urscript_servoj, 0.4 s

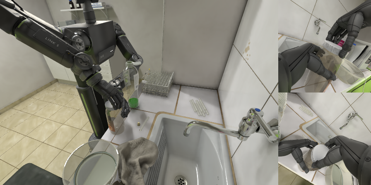R joints 8 129 -36 139 47 -21 76, 368 -375 1043, 0 -1 -100, 100 0 0, 59, tips 22 1 106, 16 73 105, 2 72 105, -11 65 102, -23 69 92. L joints 48 -17 -97 76 -35 -44 159, 367 -373 986, 2 -96 -29, -98 4 -20, 72, tips 13 5 105, 17 -81 106, 3 -77 105, -11 -75 102, -23 -77 91. Torso joints 778. Camera 647 -743 1396, -32 76 -56, 93 35 -6
servoj([0.1402, 2.2508, -0.6364, 2.4252, 0.8165, -0.3651, 1.3269]) # right
rq_move(70) # right
set_thumb([0.022, 0.001, 0.106]) # right
set_index([0.016, 0.073, 0.105]) # right
set_middle([0.002, 0.072, 0.105]) # right
set_ring([-0.011, 0.065, 0.102]) # right
set_little([-0.023, 0.069, 0.092]) # right
servoj([0.8393, -0.2920, -1.6963, 1.3207, -0.6102, -0.7656, 2.7746]) # left
rq_move(28) # left
set_thumb([0.013, 0.005, 0.105]) # left
set_index([0.017, -0.081, 0.106]) # left
set_middle([0.003, -0.077, 0.105]) # left
set_ring([-0.011, -0.075, 0.102]) # left
set_little([-0.023, -0.077, 0.091]) # left
set_torso([0.778])

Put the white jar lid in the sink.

servoj([-0.1853, 2.4292, -0.6030, 2.1118, 0.3884, 0.5595, 1.0749]) # right
rq_move(115) # right
set_thumb([0.010, 0.049, 0.097]) # right
set_index([0.017, 0.041, 0.098]) # right
set_middle([0.004, 0.053, 0.100]) # right
set_ring([-0.010, 0.060, 0.101]) # right
servoj([0.8452, -0.2962, -1.6955, 1.3125, -0.6004, -0.7515, 2.7729]) # left
rq_move(74) # left
set_thumb([0.015, -0.046, 0.100]) # left
set_index([0.017, -0.052, 0.106]) # left
set_middle([0.003, -0.061, 0.103]) # left
set_ring([-0.010, -0.070, 0.102]) # left
